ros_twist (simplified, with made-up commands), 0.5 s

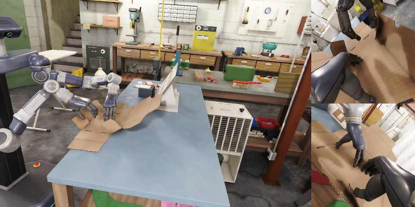R 530 33 64, 23 13 -97, 85 45 26, 48, tips 17 16 124, 21 79 125, 4 79 125, -12 80 122, -28 82 109. L 592 150 15, 7 -1 -100, -20 98 -2, 96, tips 15 11 122, 21 -106 124, 4 -109 125, -13 -107 122, -28 -104 102. Base. Camera 1120 -826 575, -23 90 -38, 96 27 7

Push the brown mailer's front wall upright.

right_twist: {linear: {x: 0.063, y: -0.111, z: 0.044}, angular: {x: 0.17, y: -0.30, z: 0.12}}
right_gripper: {position: 0.050}
right_thumb: {thumb_x: -0.003, thumb_y: -0.001, thumb_z: 0.000}
right_index: {index_x: 0.000, index_y: 0.000, index_z: 0.000}
right_middle: {middle_x: 0.000, middle_y: 0.000, middle_z: 0.000}
right_ring: {ring_x: 0.000, ring_y: 0.000, ring_z: 0.000}
right_little: {little_x: 0.000, little_y: 0.000, little_z: 0.000}
left_twist: {linear: {x: 0.000, y: 0.000, z: 0.000}, angular: {x: 0.00, y: 0.00, z: 0.00}}
left_gripper: {position: 0.088}
left_thumb: {thumb_x: 0.000, thumb_y: 0.000, thumb_z: 0.000}
left_index: {index_x: 0.000, index_y: 0.000, index_z: 0.000}
left_middle: {middle_x: 0.001, middle_y: 0.004, middle_z: 0.000}
left_ring: {ring_x: 0.000, ring_y: 0.000, ring_z: 0.000}
left_little: {little_x: 0.000, little_y: 0.000, little_z: 0.000}
cmd_vel: {linear: {x: 0.000, y: 0.000}, angular: {z: 0.000}}
